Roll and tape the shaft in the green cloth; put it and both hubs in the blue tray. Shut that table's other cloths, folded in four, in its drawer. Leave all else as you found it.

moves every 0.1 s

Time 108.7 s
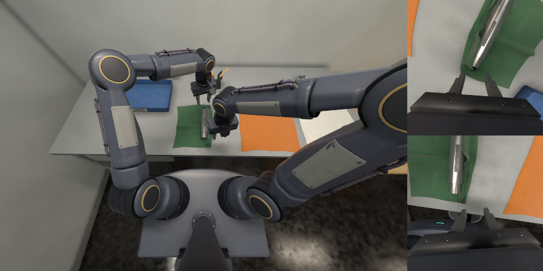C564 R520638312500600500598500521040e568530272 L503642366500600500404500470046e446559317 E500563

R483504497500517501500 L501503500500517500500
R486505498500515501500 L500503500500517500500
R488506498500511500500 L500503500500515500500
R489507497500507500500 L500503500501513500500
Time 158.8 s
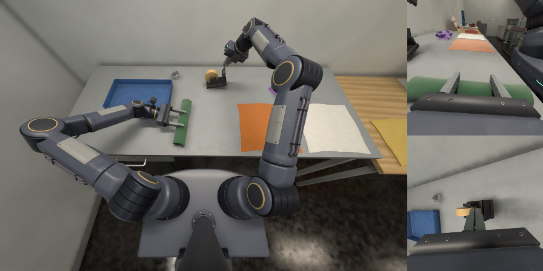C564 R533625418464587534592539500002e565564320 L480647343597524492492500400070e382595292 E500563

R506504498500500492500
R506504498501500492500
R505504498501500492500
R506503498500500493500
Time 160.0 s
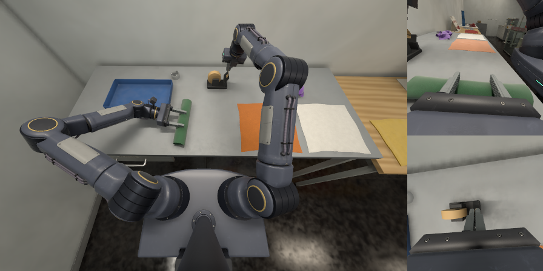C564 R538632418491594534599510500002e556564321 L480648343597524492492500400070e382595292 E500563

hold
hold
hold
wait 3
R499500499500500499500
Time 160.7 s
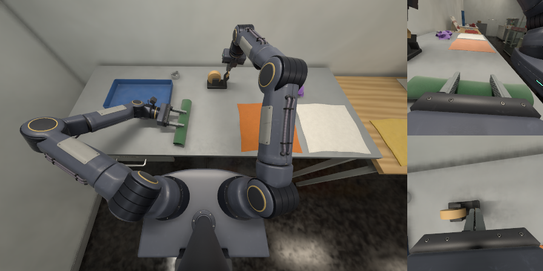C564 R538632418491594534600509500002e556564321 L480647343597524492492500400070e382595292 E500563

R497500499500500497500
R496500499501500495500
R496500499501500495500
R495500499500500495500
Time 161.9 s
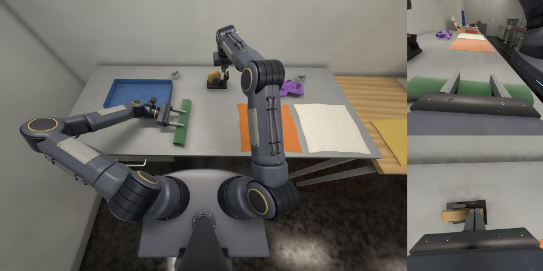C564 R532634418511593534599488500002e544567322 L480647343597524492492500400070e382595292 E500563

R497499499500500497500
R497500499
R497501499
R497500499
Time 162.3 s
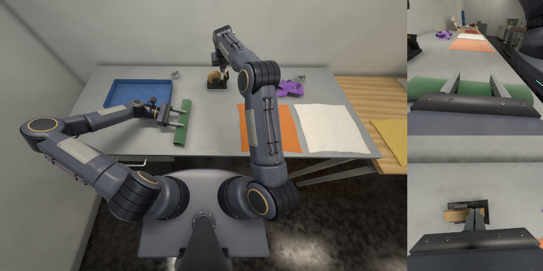C564 R530634418513593534599486500002e542568322 L480647343597524492492500400070e382595292 E500563

R497499499
R497499499
R497499498
R497500498
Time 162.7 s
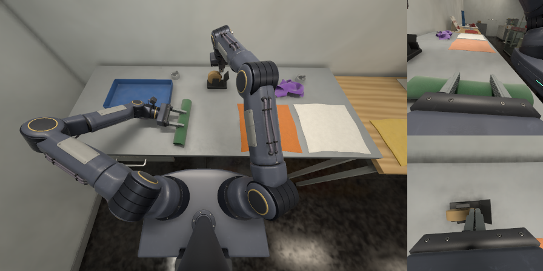C564 R529634418513593534599486500002e541568323 L480647343597524492492500400070e382595292 E500563

R497500499
R496500499
R496499499
R497499499
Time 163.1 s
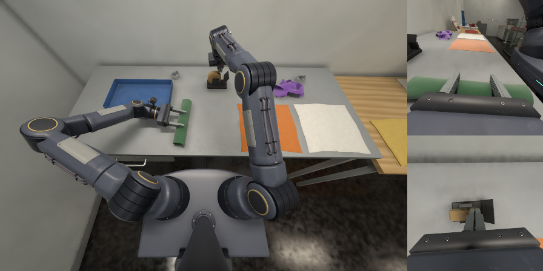C564 R527634418513593534599486500002e540569323 L480647343597524492492500400070e382595292 E500563

hold
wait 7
R502499498
hold
hold
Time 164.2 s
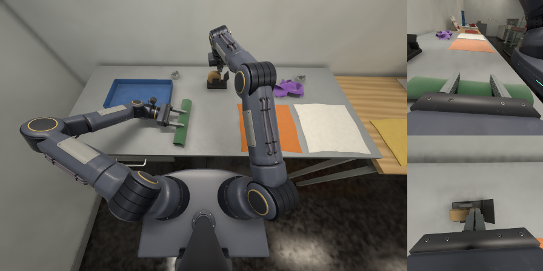C564 R527634418513593534599486500002e540569323 L480647343597524492492500400070e382595292 E500563

hold
R501497499
R502495499500500501500
R503493498500500502500
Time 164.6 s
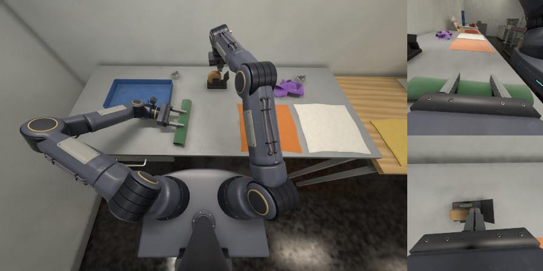C564 R527633418512593534599487500002e540569323 L480647343597524492492500400070e382595292 E500563

R503492498500500503500
R503491498500500503500
R503491498501500503500
R503491498501500503500
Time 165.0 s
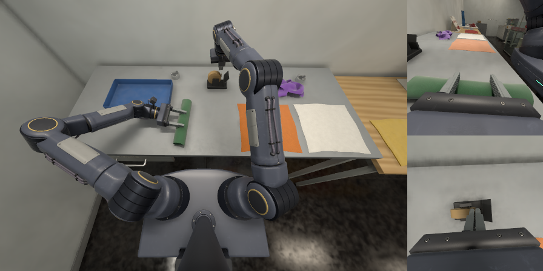C564 R528630418508594534600491500002e542566322 L480647343597524492492500400070e382595292 E500563

R503492497500500503500
R503491497500500504500
R502490496500500506500
R501488495500500507500
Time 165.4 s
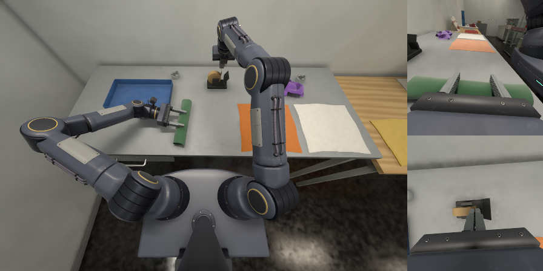C564 R528626417501594534600498500002e545564320 L480647343597524492492500400070e382595292 E500563

R502485494500500508500
R502485493500500510500
R502484493500500510500
R501486494500500508500
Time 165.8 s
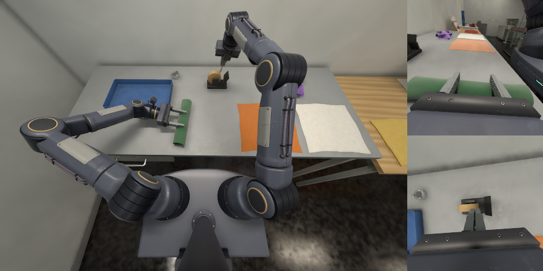C564 R529620415489593534599511500002e551560318 L480647343597524492492500400070e382595292 E500563

R501488495500500507500
R501492496500500505500
R501496497500500503500
hold
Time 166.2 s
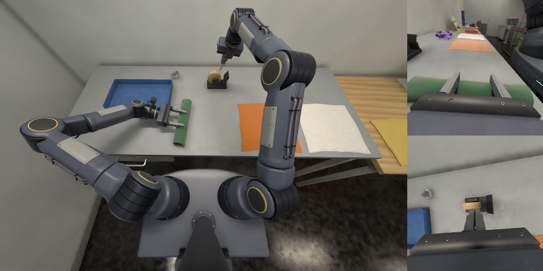C564 R529617414484593534599517500002e554558316 L480647343597524492492500400070e382595292 E500563

R501499499
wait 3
R500499495500500502500
R498499489500501504500
R495500480500502507500
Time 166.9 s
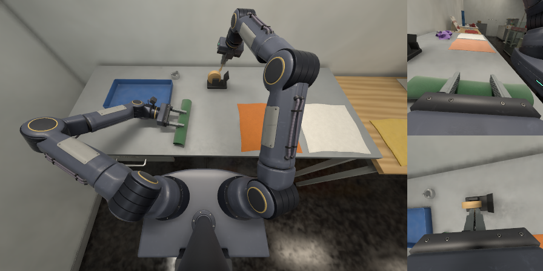C564 R528618412482592534598520500002e556556315 L480647343597524492492500400070e382595292 E500563

R492500471500503510500
R490501461501503513500
R487501455501503516500
R485503453501504516500
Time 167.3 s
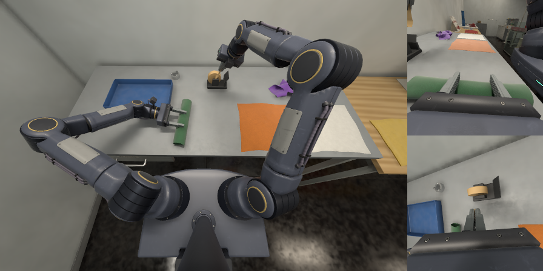C564 R524618398468587537593536496002e564545303 L480647343597524492491500400070e382595292 E500563

R482505452500504516500
R480507454500502515500
R479509455500500514500
R478510456501500514500
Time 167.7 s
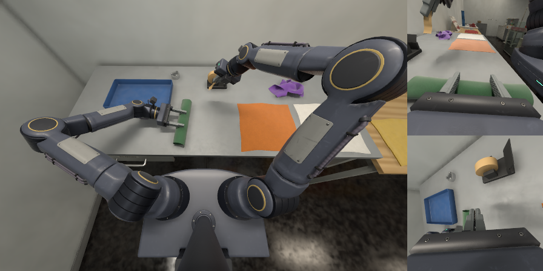C564 R516621379451578539583555493002e573540292 L480647343597524492492500400070e382595293 E500563

R477511455501500513500
R477511457501500513500
R475512457501499513500
R476512458501499513500
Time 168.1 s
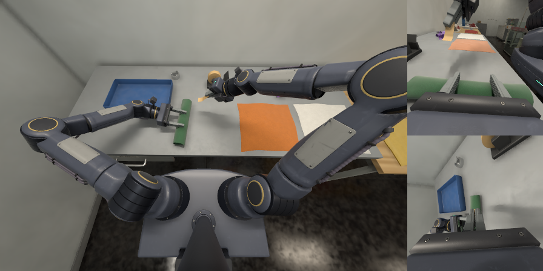C564 R505626361438567540571570494002e583541288 L480647343597524492492500400070e382595293 E500563

R477511460501499512500
R480509464501500510500
R483507470501500509500
R488504479501500507500
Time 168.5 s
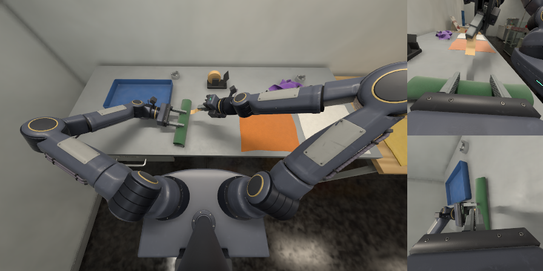C564 R497630346429557541560580494002e597552294 L480647343597524492492500400070e382595293 E500563

R493502487
R496500493500499502500
hold
hold
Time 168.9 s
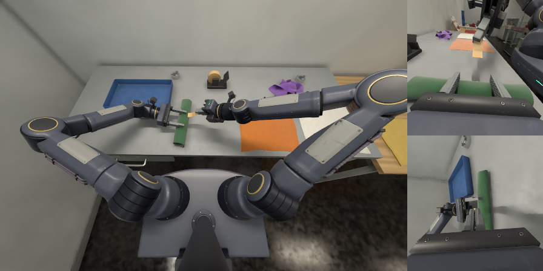C564 R495631343426554541557582495002e601557297 L480647343597524492492500400070e382595293 E500563

hold
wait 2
R500500500
hold
hold
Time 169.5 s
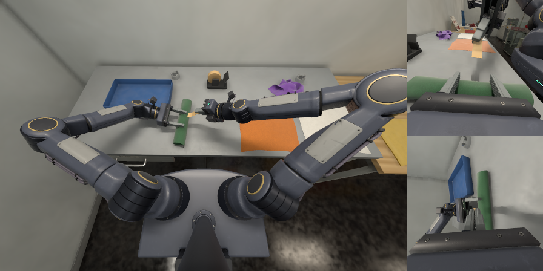C564 R495631343426554541557582495002e600557297 L480647343597524492492500400070e382595293 E500563

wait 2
L501498499
L501497499
L501497499
L501497499
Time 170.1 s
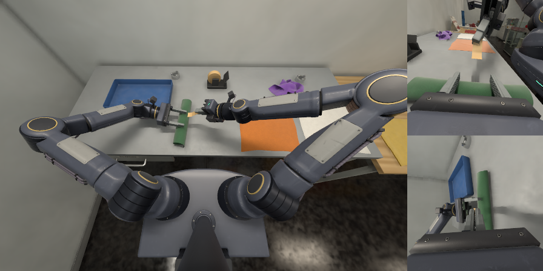C564 R495631343426554541557582495002e600557297 L480647343597524492492500400070e382595293 E500563

L502497499
L505496499
L507495499
L510497498
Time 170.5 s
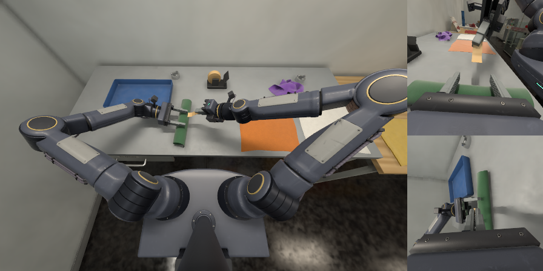C564 R495631343426554541557582495002e600557297 L482645343597524492492500400070e382594293 E500563

L513499498
L517502497
L519504497
L517504497
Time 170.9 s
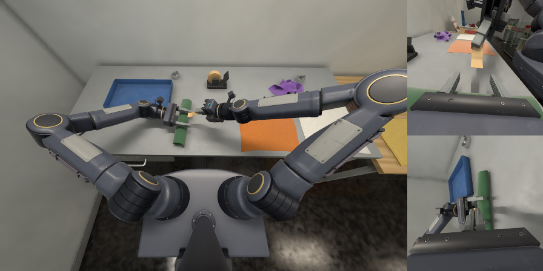C564 R495631343426554541557582495002e600557297 L489647342597524492491500400070e384595296 E500563

L513502498
hold
L502500499
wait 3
L499501499
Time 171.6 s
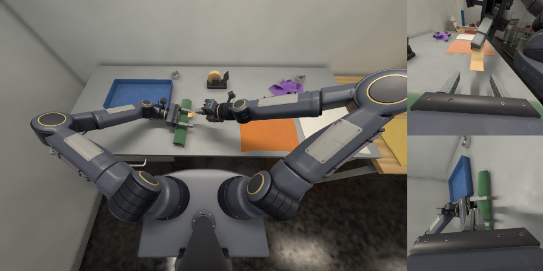C564 R495631343426554541557582495002e600557297 L491647342597524492492500400070e385596298 E500563

L498504499
L498506499e498507499
L499505500e499506500
L499504500e499504500
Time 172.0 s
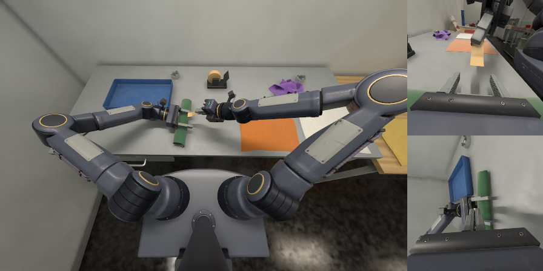C564 R495631343426554541557582495002e600557297 L490649342597524492492500400070e385598298 E500563

L499502499e500503501
hold
L500500499
hold
hold
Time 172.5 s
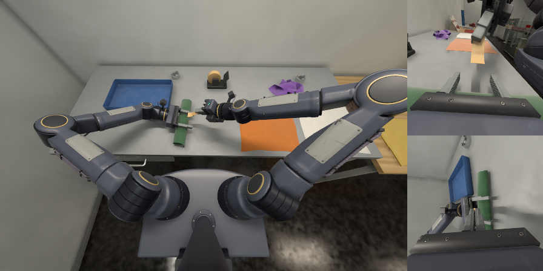C564 R495631343426554541557582495002e600557297 L490650342597524492492500400070e384599298 E500563

L498499499
L495499499
L493499500
L493499500
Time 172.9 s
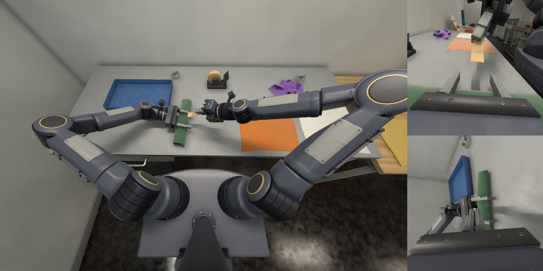C564 R495631343426554541557582495002e600557297 L488650342597524492492500400070e384599297 E500563

L493498500
L492498500
L492498500
L493499500
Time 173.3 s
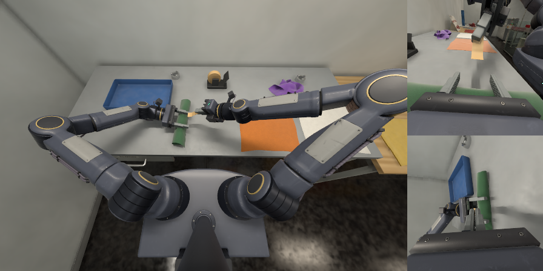C564 R495631343426554541557582495002e600557297 L485649342597524492491500400070e383597295 E500563

L493499500
R500499499 L492499500
L492499500
L493499500
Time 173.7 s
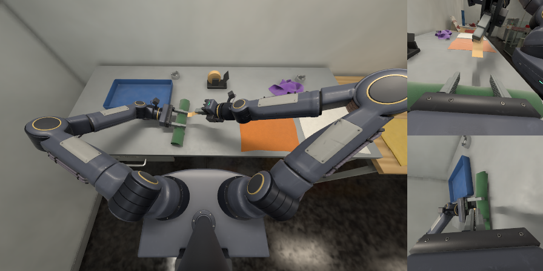C564 R495631343426554541557582495002e600557297 L482649343597524492492500400070e382597294 E500563

L494499499
L494499499
hold
hold
